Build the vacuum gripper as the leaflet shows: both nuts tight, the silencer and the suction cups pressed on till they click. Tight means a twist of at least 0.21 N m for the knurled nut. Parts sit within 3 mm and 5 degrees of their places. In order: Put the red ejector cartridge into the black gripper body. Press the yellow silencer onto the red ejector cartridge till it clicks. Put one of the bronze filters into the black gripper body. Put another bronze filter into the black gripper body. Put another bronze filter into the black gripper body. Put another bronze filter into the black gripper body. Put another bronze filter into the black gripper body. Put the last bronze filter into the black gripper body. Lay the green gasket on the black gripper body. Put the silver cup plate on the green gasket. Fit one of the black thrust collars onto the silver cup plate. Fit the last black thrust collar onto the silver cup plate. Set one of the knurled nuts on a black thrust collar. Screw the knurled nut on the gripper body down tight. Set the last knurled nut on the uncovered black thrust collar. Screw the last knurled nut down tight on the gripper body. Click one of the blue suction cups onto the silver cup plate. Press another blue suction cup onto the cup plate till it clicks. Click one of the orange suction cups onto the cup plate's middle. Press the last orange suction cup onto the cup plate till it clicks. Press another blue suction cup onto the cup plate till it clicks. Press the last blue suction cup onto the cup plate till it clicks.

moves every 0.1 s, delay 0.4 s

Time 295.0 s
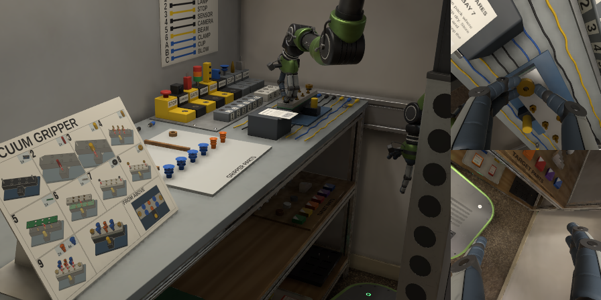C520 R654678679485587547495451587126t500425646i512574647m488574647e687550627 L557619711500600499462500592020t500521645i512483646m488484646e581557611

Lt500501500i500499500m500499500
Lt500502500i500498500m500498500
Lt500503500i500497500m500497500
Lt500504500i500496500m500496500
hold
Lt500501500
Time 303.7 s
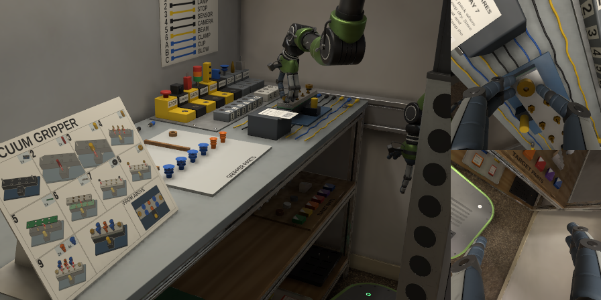C520 R654678678485587548495451587126t500425646i512574647m488574647e687550627 L556619710500600500452500588032t500525645i512476647m488476647e582557610

L500498501500429501500
L500498500500429501500
L499499499499429501500
L500499499499430500500
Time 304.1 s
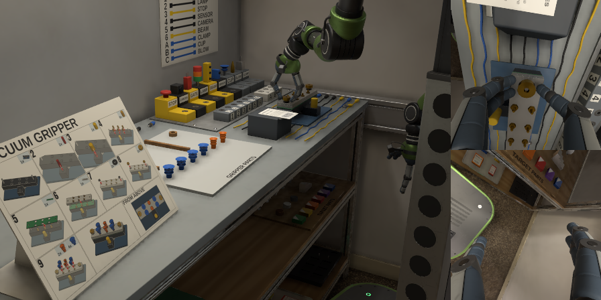C520 R654678678485587548495451587126t500425646i512574647m488574647e687550627 L557619710501600500407501536033t500526645i512476647m488476647e583555617

L499498498498440500500
L499498498498461500500
hold
hold
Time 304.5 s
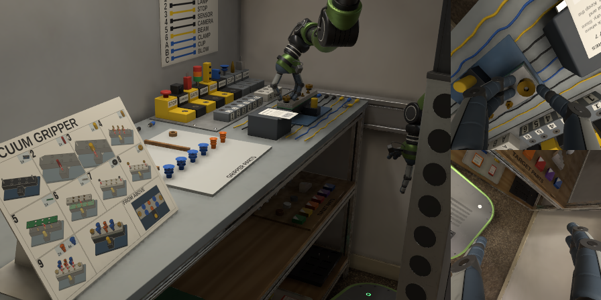C520 R654678679485587547495451587126t500425646i512574647m488574647e687550627 L556619711500600501410501457033t500526645i512476647m488476647e582548631

hold
hold
hold
L501499499
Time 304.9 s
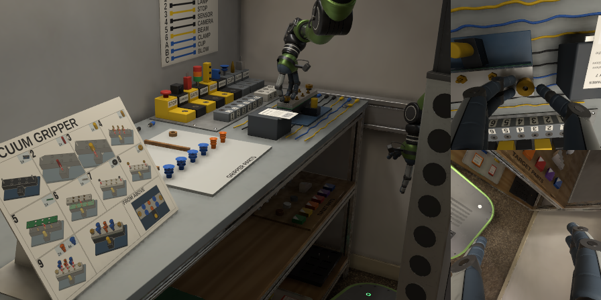C520 R654678679485587547495451587126t500425646i512574647m488574647e687550627 L556619711500600500437500422033t500526645i512476647m488476647e579542641

L502499498
Lt500496500i500506500m500505500
hold
Lm500505500
Lt500496501i500506500m500505500
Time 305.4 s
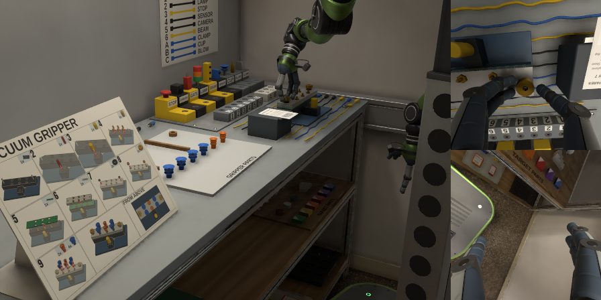C520 R654678679485587547495451587126t500425646i512574647m488574647e687550627 L556618711500600500437500422033t500526645i512476647m488476647e579541642

Lt500496501i500506500m500501500
Lt500498500
L500500498500504500500i500501499m500502499
L500500498500511500500t500492497i500505498m500508498
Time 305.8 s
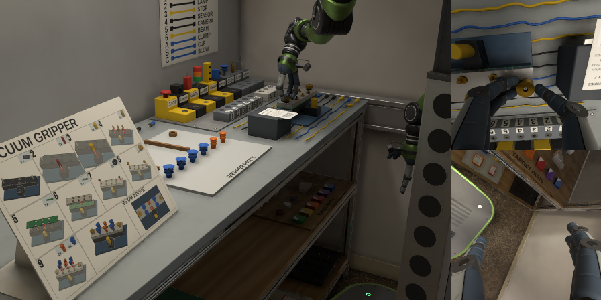C520 R654678679485587547495451587126t500425646i512574647m488574647e687550627 L557618710500600500437500422025t500522645i512481647m488480647e579542641

L500500499501518500500t500486495i500510496m500512496
L500499499501522500500t500484494i500513496m500513496
L500499499501523500500i500512495
L500499499500523500500t500483493i500513495m500514495
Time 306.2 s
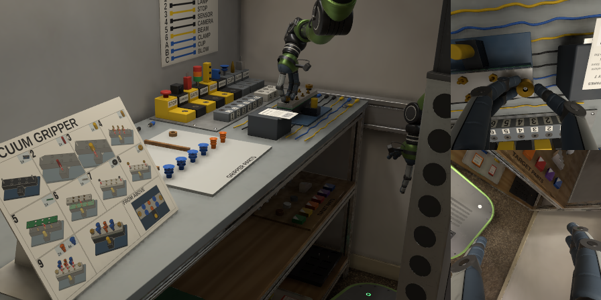C520 R654678679485587547495451587126t500425646i512574647m488574647e687550627 L557618710500600499435500424022t500521646i512483647m488480647e579542641

L500499499500523501500
L500499499500524501500i500513495
L500499499500524501500
L500499499500524500500
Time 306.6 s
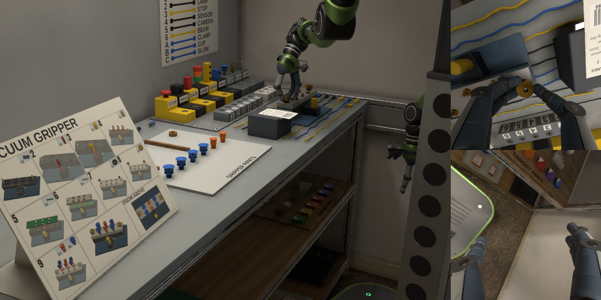C520 R654678678485587547495451587126t500425646i512574647m488574647e687550627 L557619710500600500421500439019t500519645i512485647m488482647e581545637

L501499499500523500500
L501499499501523500500
L501499500501521500500
L501499500500517500500
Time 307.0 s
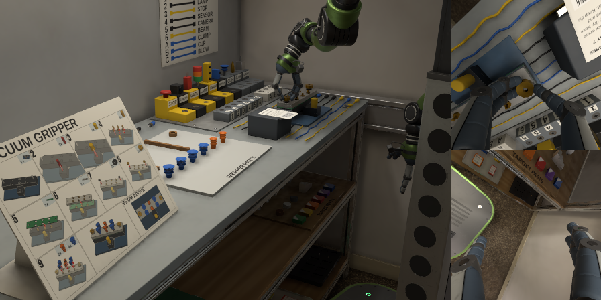C520 R654678679485587547495451587126t500425646i512574647m488574647e687550627 L556619710500600500406500465019t500519645i512485646m488482646e582548633

L501499500500512500500
L501499500500509500500
L501499500501508500500
L501499501501508500500
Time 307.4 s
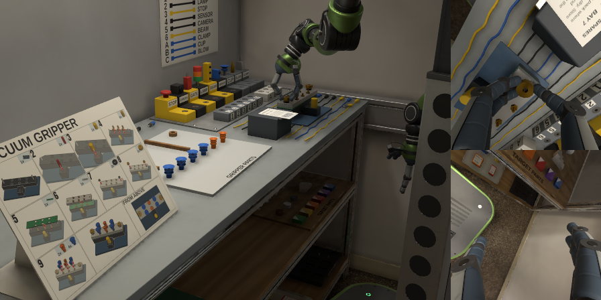C520 R654678678485587547495451587126t500425646i512574647m488574647e687550627 L556619710500600500401500489019t500519645i512485646m488482646e583551627

L501499501501509500500
L501499501500509500500
L501500500500500500500
Li500509496m500514495
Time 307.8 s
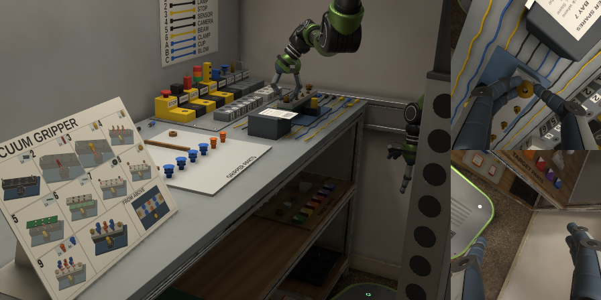C520 R654678678485587548495451587126t500425646i512574647m488574647e687550627 L556619710500600499400500499018t500519645i512486646m488482646e583552625

L501499500
hold
hold
Lt500484494i500507497
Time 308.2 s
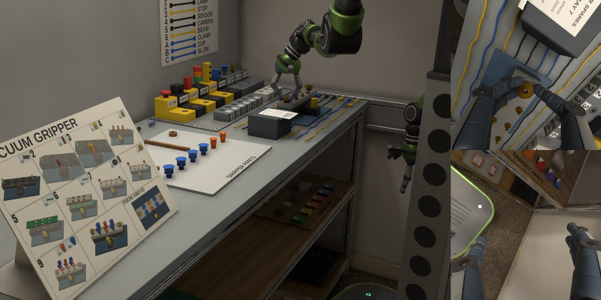C520 R654678678485587548495451587126t500425646i512574647m488574647e687550627 L556619710500600500400500507017t500519645i512488646m488482646e583552624

Lt500492498i500504499m500507498
Lt500501500i500499500m500500501
Lt500502500i500498500m500498500
Lt500503500i500497500m500497500
Lt500503500i500496500m500496500
Lt500503500i500496500m500496500
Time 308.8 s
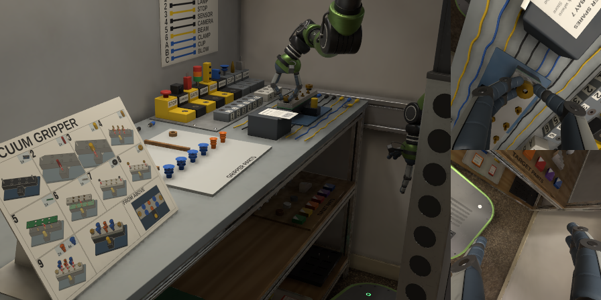C520 R654678678485587548495451587126t500425646i512574647m488574647e687550627 L556619710500600500400500503018t500519645i512487646m488481647e583552624

Li500497500m500498500
L500500499i500498500
Lt500499500i500499500
Lt500499500i500495501
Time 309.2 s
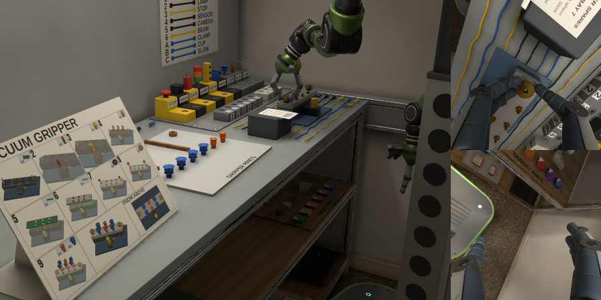C520 R654678678485587548495451587126t500425646i512574647m488574647e687550627 L556619710500600500400500504024t500523645i512485646m488478647e583552624

Lt500499500
Lt500501500
Li500497500
hold
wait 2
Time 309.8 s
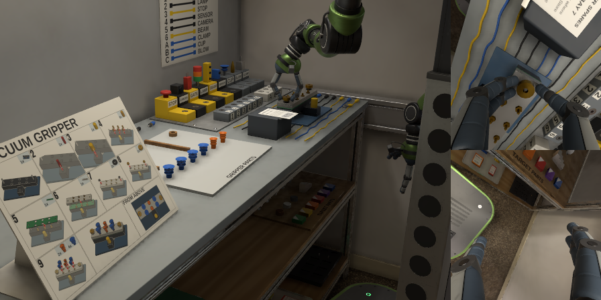C520 R654678678485587547495451587126t500425646i512574647m488574647e687550627 L556619710500600500400500503029t500524645i512479646m488476647e583552624

L500499501
L501499502t500496500i500504500m500505500
L501498502501500500500t500495500i500505500m500506499
Lm500506500
Lt500501500i500505500m500506500
Lt500501500i500505500m500505500
Li500505500m500501500
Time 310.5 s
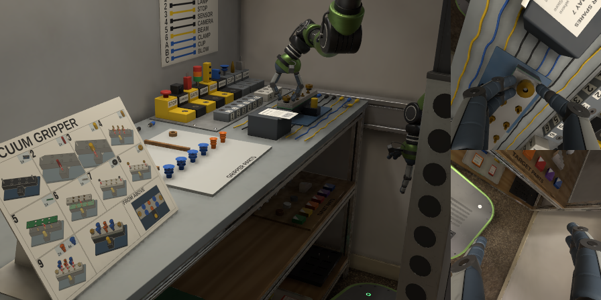C520 R654678678485587547495451587126t500425646i512574647m488574647e687550627 L556619710500600500400500503031t500525645i512476646m488476647e583552625

L500500499500501500500t500495499i500502500m500503499
L499500499500507500500t500486495i500507497m500509496
L499500499500514500500t500479492i500513495m500515494
L500499499500519500500t500484494i500511495m500513495
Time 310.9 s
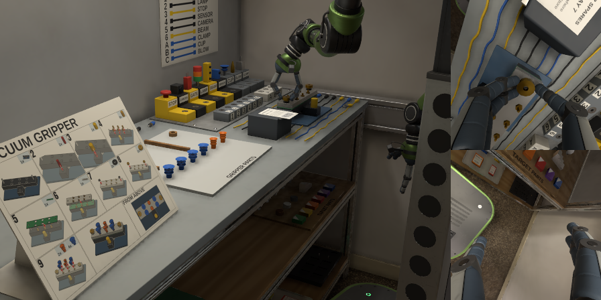C520 R654678678485587547495451587126t500425646i512574647m488574647e687550627 L557618711500600500400500503024t500524646i512482647m488483647e583552625

L500499499500521500500t500484494i500513495m500513495
L500499498500521501500t500482493i500515494m500514495
L500499498500521501500t500480492i500517493m500515494
L500499498501522500500i500518493m500515494
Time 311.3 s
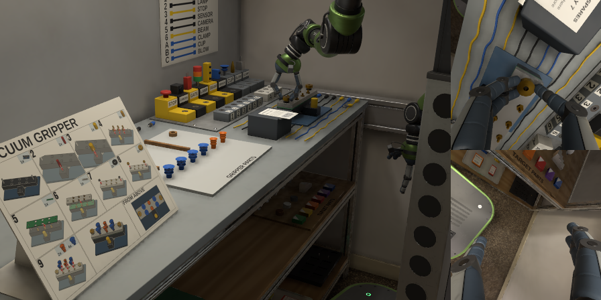C520 R654678679485587547495451587126t500425646i512574647m488574647e687550627 L556619711500600500400500510020t500521645i512483647m488484646e583552624

L499499498501522500500
L499499498501522500500
L499499498500522501500
L499499498500522500500
